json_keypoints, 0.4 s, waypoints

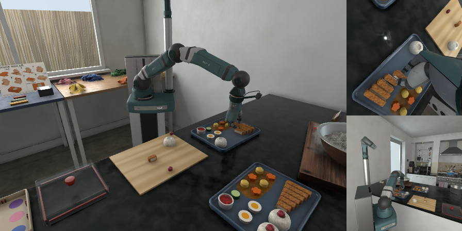R 445 495 73, -41 43 -81, 44 -68 -58, 6, tips 15 31 124, 16 61 126, 7 43 69. Base. Camera 1297 139 523, -91 4 -42, 5 100 -1
{"arm": {"points": [494.5, 443.9, 169.6, 439.6, 504.0, 80.5, 451.3, 486.0, 65.1], "thumb": [14.9, 30.8, 124.1], "index": [15.6, 61.1, 125.8], "middle": [6.8, 43.5, 68.8]}, "base": [0.0, 0.0, 0.000]}

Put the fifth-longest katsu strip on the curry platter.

{"arm": {"points": [494.4, 444.4, 132.7, 441.0, 502.2, 41.5, 449.9, 488.6, 29.9], "thumb": [15.2, 36.3, 122.9], "index": [16.5, 55.0, 124.2], "middle": [6.7, 43.4, 68.6]}, "base": [0.1, 0.0, 0.001]}
